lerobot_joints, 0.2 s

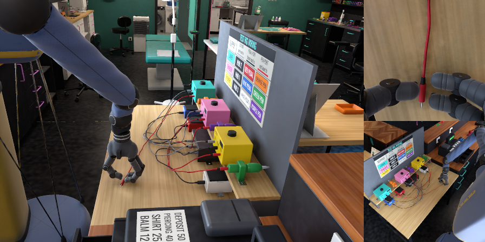R joints 70 79 -118 114 -45 -21 144, 424 -548 813, 0 1 -100, 90 -45 0, 12, tips 0 -18 157, 15 17 159, -15 17 159. Torso joints 919. Base. Camera 304 -1469 1501, 32 85 -43, 94 -33 5
{"j1.pos": 70.0, "j2.pos": 78.7, "j3.pos": -118.2, "j4.pos": 113.8, "j5.pos": -45.4, "j6.pos": -21.4, "j7.pos": 143.9, "grip.pos": 8, "thumb_x.pos": 0.0, "thumb_y.pos": -17.9, "thumb_z.pos": 157.3, "index_x.pos": 15.2, "index_y.pos": 17.2, "index_z.pos": 159.1, "middle_x.pos": -15.2, "middle_y.pos": 16.9, "middle_z.pos": 159.1, "t1.pos": 919.5, "forward.pos": 0.0, "left.pos": 0.0, "turn_left.pos": 0.0}

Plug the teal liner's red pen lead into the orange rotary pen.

{"j1.pos": 68.9, "j2.pos": 78.1, "j3.pos": -118.3, "j4.pos": 113.1, "j5.pos": -43.9, "j6.pos": -21.6, "j7.pos": 143.3, "grip.pos": 11, "thumb_x.pos": 0.0, "thumb_y.pos": -20.3, "thumb_z.pos": 158.1, "index_x.pos": 15.2, "index_y.pos": 18.2, "index_z.pos": 159.5, "middle_x.pos": -15.2, "middle_y.pos": 18.3, "middle_z.pos": 159.8, "t1.pos": 919.6, "forward.pos": 0.0, "left.pos": 0.0, "turn_left.pos": 0.0}
